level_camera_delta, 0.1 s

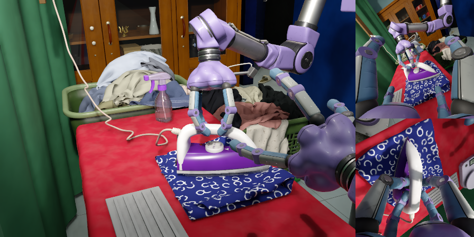R 83 364 818, 3 94 -35, -80 -18 -57, 38, tips 0 -29 178, 31 5 177, 3 29 177, -28 -3 176. L 206 270 614, -25 0 97, 94 -26 24, 195, tips 0 110 179, 110 0 179, 0 -110 179, -110 0 179. Camera 491, -2 37 93, 100 4 0

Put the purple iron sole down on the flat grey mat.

R501497501500500500485t500514493i481488490m495485493r514506493 L500500500t500500500i500500500m500501500r500500500
